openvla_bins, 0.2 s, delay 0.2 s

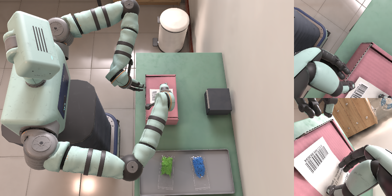R 87 -14 1140, 17 34 92, 0 -94 35, 40, tips 14 13 104, 18 65 106, 4 66 105. L -22 -51 1124, 85 22 48, 52 -14 -84, 14, tips 13 -26 104, 18 -52 105, 3 -52 105. Camera 1152, 1 -38 -93

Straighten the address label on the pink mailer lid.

117 128 128 128 128 128 129 128 128 128 128 128 128 128 128 128 126 105 135 128 128 128 42 128 128 128 128 128 128 128 128 128
